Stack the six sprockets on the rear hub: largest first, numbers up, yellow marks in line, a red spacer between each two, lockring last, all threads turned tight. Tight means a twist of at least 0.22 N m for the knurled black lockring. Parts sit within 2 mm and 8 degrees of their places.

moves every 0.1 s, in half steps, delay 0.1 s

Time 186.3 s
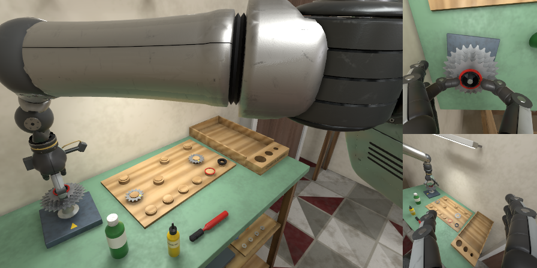C529 R590517437408528528519468593126t500425645i523574647m500574647r477574647e704549396 L404621378499600502561502421035t500528629i523418643m500475630r477414642e451518326

hold
hold
L504502499498500498500
L504508499497500497500
hold
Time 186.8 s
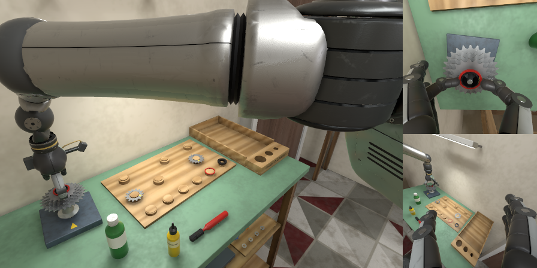C529 R590517437408528528519468593126t500425645i523574647m500574647r477574647e704549396 L404621378500600501561501421035t500528629i523418643m500475630r477414642e451518327

hold
hold
hold
Lt500498499m500503499r500497498
Lt500501500m500501500r500499500
Lm500499500
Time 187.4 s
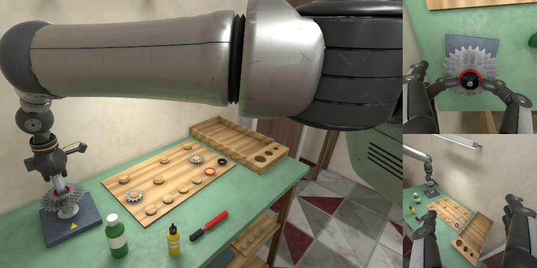C529 R590517437408528528519468593126t500425645i523574647m500574647r477574647e704549396 L404622378501600501561500421035t500528629i523418643m500475630r477414642e451519328

hold
Lt500502500m500498500
Lt500504500i500492496m500496500r500494496
Li500486492r500489492
Li500485490r500488491
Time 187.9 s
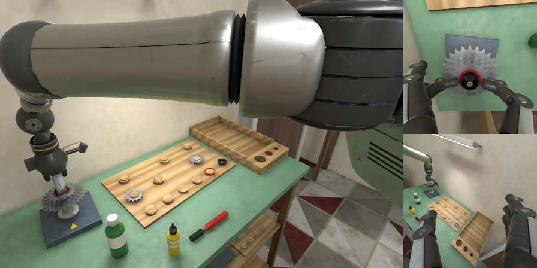C529 R590517437408528528519468593126t500425645i523574647m500574647r477574647e704549396 L404622378501600501561500421039t500529629i523416642m500473630r477412641e451519328

Lt500501500i500488491m500498500
Li500492494r500494494
Li500495496r500496496
hold
Li500499499r500497498
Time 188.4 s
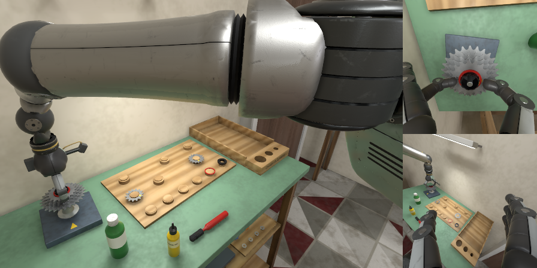C529 R590517437408528528519468593126t500425645i523574647m500574647r477574647e704549396 L404622378501600501561500421044t500532629i523398630m500470630r477399630e451519328

hold
hold
L503468497
L503444497
L503456497
hold
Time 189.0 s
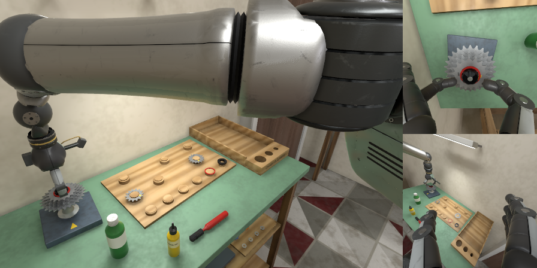C529 R590517437408528528519468593126t500425645i523574647m500574647r477574647e704549396 L404617378500600501561501421044t500532629i523398629m500470630r477397629e451516326

hold
hold
hold
hold
Lt500502502i500501501m500498502r500502501
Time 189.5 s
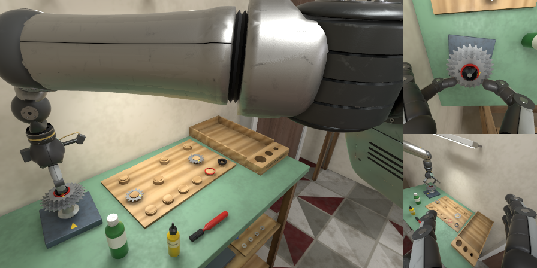C529 R590517437408528528519468593126t500425645i523574647m500574647r477574647e704549396 L404615378501600501561500421044t500532629i523398629m500470630r477397629e451515326

Lt500509509i500508506m500489510r500508506
Lt500527517i500518512m500473516r500518512
Lt500534515i500523514m500467514r500523514
Lt500532508i500521512m500472507r500521512
Lm500485502
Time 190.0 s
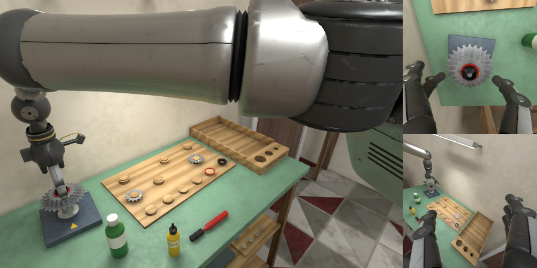C529 R590517437408528528519468593126t500425645i523574647m500574647r477574647e704549396 L404615378501600501561500421101t500559646i523416642m500440647r477416642e451515326

Lt500512498m500492500
Li500503501m500495499
Lt500503499
L516484509500502500500t500495500i500504500m500503500r500504500
L541464530t500491500i500507500m500508500r500508500
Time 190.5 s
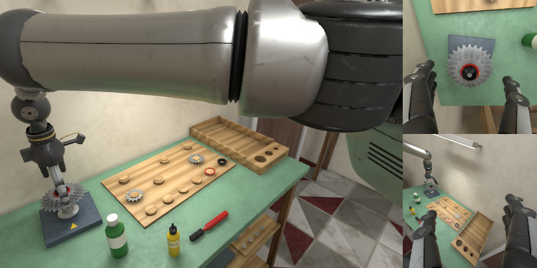C529 R590517437408528528519468593126t500425645i523574647m500574647r477574647e704549396 L405615378501600501561500421126t500575645i523426647m500427646r477426647e451515326

L564458550500502500500t500488500i500509500m500511500r500510500e502474510
L579464563500504500500t500490500i500510500m500511500r500510500
L586476568t500492500i500510500m500510500r500510500
L588486569498502500500t500494500i500511500m500511500r500511500
L588492569498502500500t500495500i500511500m500511500r500511500
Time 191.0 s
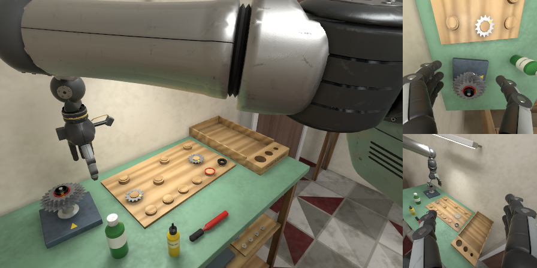C529 R590517437408528528519468593126t500425645i523574647m500574647r477574647e704549395 L423607393500600500559500419100t500560645i523441647m500443647r477441647e451511328

L586494569500504500500t500495500i500510500m500504500r500510500
L588498567t500494500i500504500m500504500r500504500e520496557
L588500567500504500500t500493500i500504500m500503500r500504500
L588502569t500499500i500502500r500502500
L588506567t500489500i500508500m500508500r500508500
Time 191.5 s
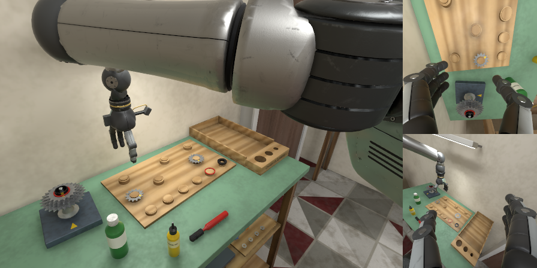C529 R590517437408528528519468593126t500425645i523574647m500574647r477574647e704549395 L447606412500600500557500418084t500553646i523451647m500452647r477451647e456510342

L588510567502504500500t500500499i500501500m500501500r500501500
L586512569t500497499m500499500e544508572
L586516568500502500500e554508579
L586518568500504500500
L583522564
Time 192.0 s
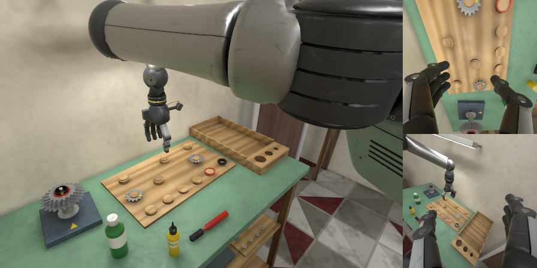C529 R590517437408528529519468593126t500425645i523574647m500574647r477574647e704549395 L470611431500600499555500416079t500550645i523453647m500453647r477453647e467512360

L584526566
L581536563500504500500
L578544559
L571552554502504500500
L559562547
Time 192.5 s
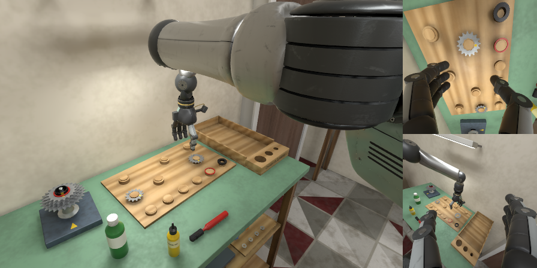C529 R590517437408528529519468593126t500425645i523574647m500574647r477574647e704549396 L493621449500600499552499415079t500549645i523453647m500453647r477453647e487520379

L544564532
L526556517502502502500
L509538504
L500518498
hold
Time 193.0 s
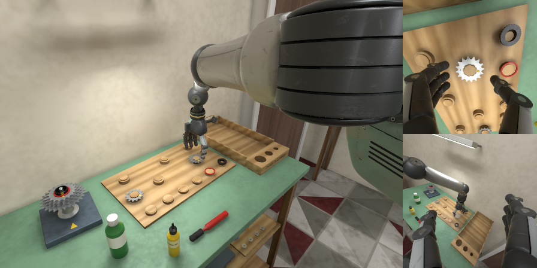C529 R591517437408528528519469593126t500425645i523574647m500574647r477574647e704549396 L501635456500600499551499414079t500549645i523453647m500453647r477453647e509533387

hold
L501498496500500500500
hold
hold
L498496492
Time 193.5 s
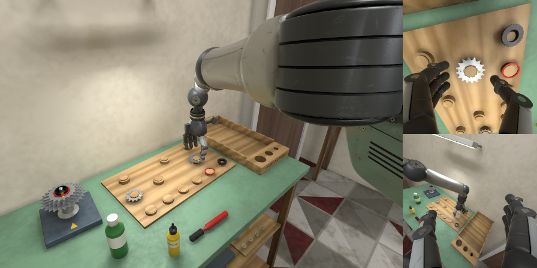C529 R591517437408528528519469593126t500425645i523574647m500574647r477574647e704549395 L501635456500600499551499414079t500549645i523453647m500453647r477453647e512534388

hold
hold
hold
hold
L500498490
L497498488
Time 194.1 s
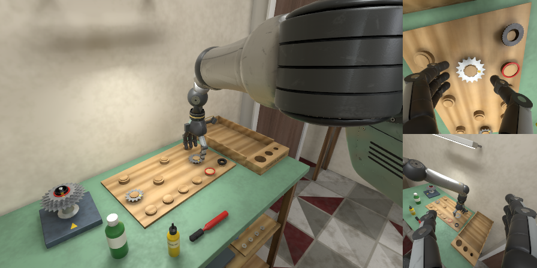C529 R591517437408528528519469593126t500425645i523574647m500574647r477574647e704549395 L501635456500600499551499414079t500549645i523453647m500453647r477453647e511534388

hold
hold
L500498492
hold
L501506494
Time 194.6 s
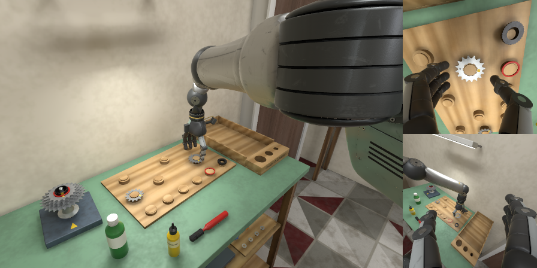C529 R591517437408528528519469593126t500425645i523574647m500574647r477574647e704549396 L500635455500600499551500414079t500549645i523453647m500453647r477453647e509533387

L501528494e538526504
L503544493e551540501
L503532493e542536497
L501516496502500500500e528526498
hold
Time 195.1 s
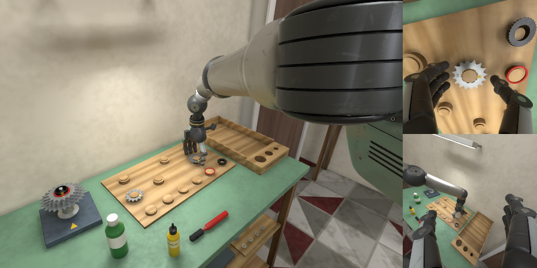C529 R591517437408528528519469593126t500425645i523574647m500574647r477574647e704549395 L501643455500600499551499414079t500549645i523453647m500453647r477453647e516539387

L500500492
hold
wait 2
Lt500498500i500502500m500502500r500502500
Lt500494500i500506500m500506500r500506500
Lt500491500i500509500m500509500r500509500
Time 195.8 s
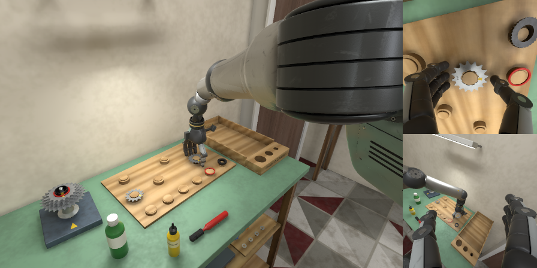C529 R591517437408528528519469593126t500425645i523574647m500574647r477574647e704549395 L501644455500600500551500414079t500549645i523453647m500453647r477453647e518541387

Lt500489500i500511500m500511500r500511500
Lt500491500i500505500m500505500r500505500
Lt500501500i500505500m500499500r500505500
Lt500498500i500500499m500502500r500500499
Lt500497499i500501499m500504499r500501499
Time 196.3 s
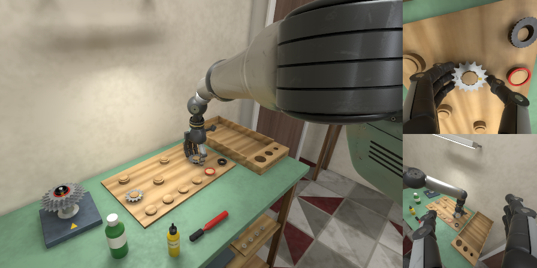C529 R591517437408528528519469593126t500425645i523574647m500574647r477574647e704549395 L501644455500600500551500414066t500542645i523463647m500459647r477463647e518541387

Lt500496500
Lt500495499i500501500m500505499r500501500
Lt500495500
Lm500506500
Lr500501500
hold
L501492494
L498486492
L498480492
L500476492
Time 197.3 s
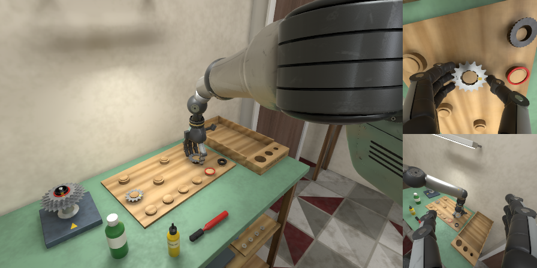C529 R591517437408528528519469593126t500425645i523574647m500574647r477574647e704549395 L501643455500600500551500414066t500542645i523464646m500459647r477464646e517540387

L501474494e473476500
L500478492e477480499
L500486492e490490500
L500492492
hold
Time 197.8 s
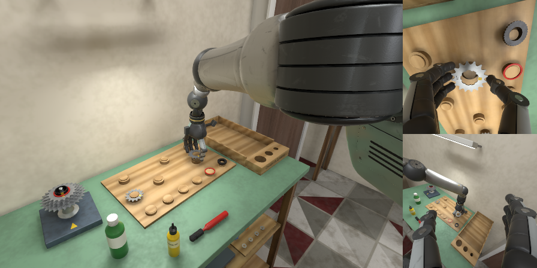C529 R591517437408528528519468593126t500425645i523574647m500574647r477574647e704549395 L501638455500600500551500414066t500542645i523464646m500459647r477464646e510535387

L501496494
hold
hold
L496472491
L488444484498498502500
L469426470
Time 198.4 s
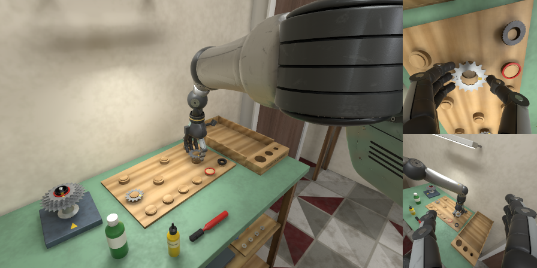C529 R591517437408528528519469593126t500425645i523574647m500574647r477574647e704549395 L501636455500600500551500414066t500542645i523464646m500459647r477464646e507532387

L454426455497498503500
L437430444
L432444439498498502500e423454455
L427454436497498503500
L423460435497498503500e443460453
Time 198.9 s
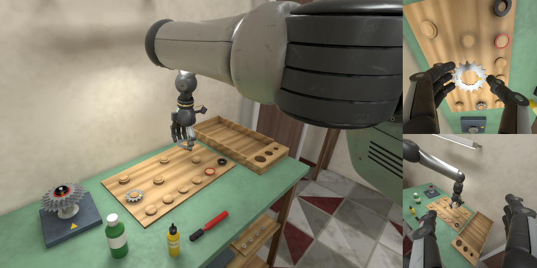C529 R590517437408528528519468593126t500425645i523574647m500574647r477574647e704549395 L489619445497600498552500415066t500542645i523464646m500459647r477464646e483518376

L422468433497498503500e445466452
L422472431e448474446
L422478431498498502500e453484445
L420480431497496503500e461488449
L420484433497498503500e465490450
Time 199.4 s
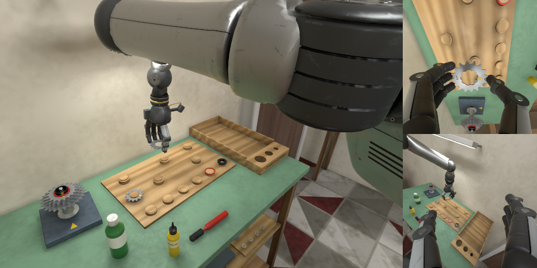C529 R590517437408528528519469593126t500425645i523574647m500574647r477574647e704549395 L466610426494600496554500416066t500542645i523464646m500459647r477464646e467510360

L420488433497498503500e469490451
L420488431497498505500
L422490431
L419494429498498502500
L420498431497498503500
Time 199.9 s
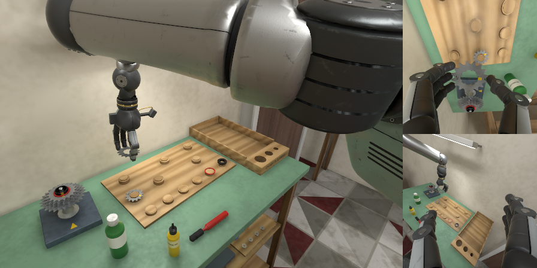C529 R590517437408528528519469593126t500425645i523574647m500574647r477574647e704549396 L443607409492599494555500417066t500542645i523464646m500459647r477464646e457507345

L418500432497498505500
L420502431497498505500
L420508431e489500468
L424512432498498502500e490508471
L425516436499498504500
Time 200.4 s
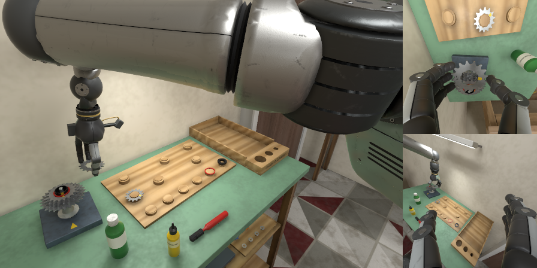C529 R590517437408528528519468593126t500425645i523574647m500574647r477574647e704549396 L423607392489599492557499418066t500542645i523464646m500459647r477464646e452508333

L434524440497498505500
L452528457
L470528474499498504500
L487518486
L499506494
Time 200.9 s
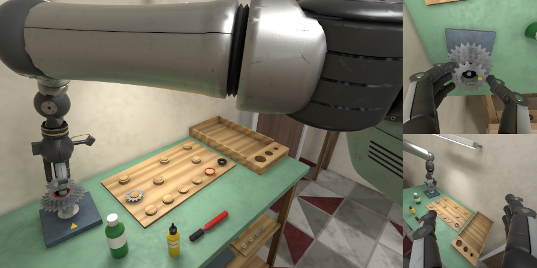C529 R590517437408528528519468593126t500425645i523574647m500574647r477574647e704549395 L405615378487599490558499419066t500542645i523464646m500459647r477464646e451513329

hold
hold
hold
L504498499
L505498503
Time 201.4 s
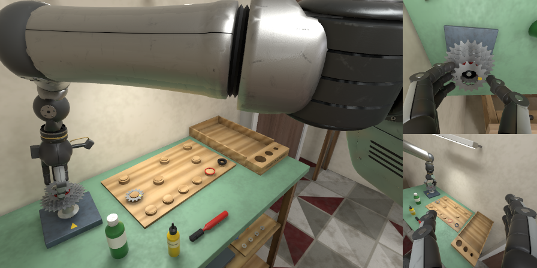C529 R590517437408528528519468593126t500425645i523574647m500574647r477574647e704549395 L404616377486599490558500419066t500542645i523464646m500459647r477464646e451513329

L505496505
hold
hold
hold
L503504497
L503510497500500498500
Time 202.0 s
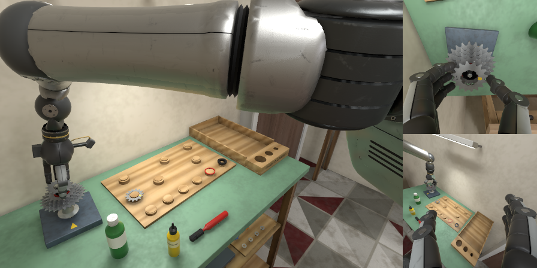C529 R590517437408528528519468593126t500425645i523574647m500574647r477574647e704549395 L405616378486599490558500419066t500542645i523464646m500459647r477464646e451513329

L503508497
L504504499
hold
hold
L501498496
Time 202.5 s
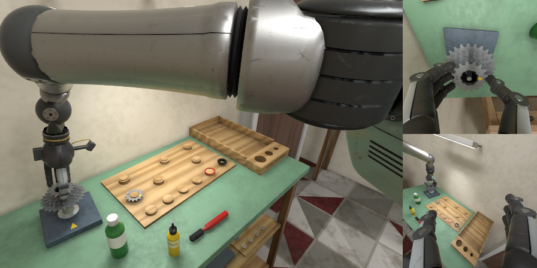C529 R590517437408528528519468593126t500425645i523574647m500574647r477574647e704549395 L405618378487599489558499419066t500542645i523464646m500459647r477464646e452514330

L499498496502500500500
L499498496507500492500
L499500494511500485500
L499500494513500483500
L499500496511500485500
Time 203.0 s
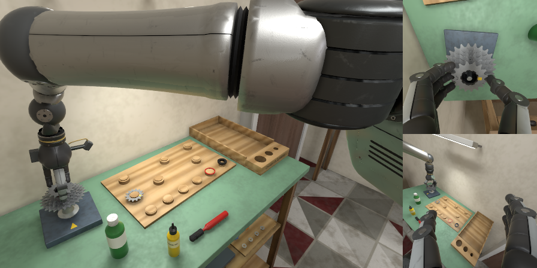C529 R590517437408528528519468593126t500425645i523574647m500574647r477574647e704549395 L404619378493600494558499419066t500542645i523464646m500459647r477464646e451515329

L502500498508500490500
hold
L503498497502500498500
hold
hold
